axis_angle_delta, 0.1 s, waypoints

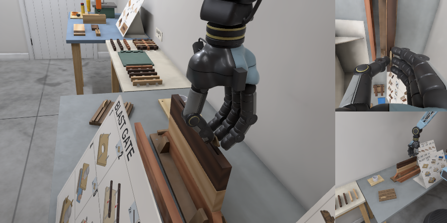R 608 187 1029, 10 3 -99, 98 19 10, 1, tips 0 -14 176, 30 9 177, 0 10 178, -30 10 177. Camera 454 -214 1305, 12 86 -50, 99 -10 8

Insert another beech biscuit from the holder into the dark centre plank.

position: 0.0 0.2 -0.7; rotation: 0.18 -0.07 -0.98 0.9; gripper: 0.0; thumb: 0.0 0.2 -0.1; index: 0.0 0.0 0.0; middle: 0.0 -0.2 0.0; ring: 0.0 0.1 0.1
